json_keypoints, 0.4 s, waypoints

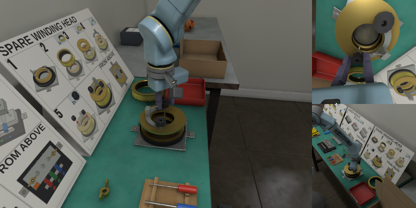R 434 -341 854, -1 1 -100, 74 68 0, 31. Camera 370 122 1171, 13 -82 -56, -99 -16 -1
{"arm": {"points": [434.2, -341.5, 974.4, 414.8, -358.1, 854.4, 452.4, -323.5, 854.4]}}

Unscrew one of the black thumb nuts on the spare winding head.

{"arm": {"points": [436.9, -354.3, 973.6, 412.0, -349.3, 853.5, 462.5, -357.2, 853.6]}}
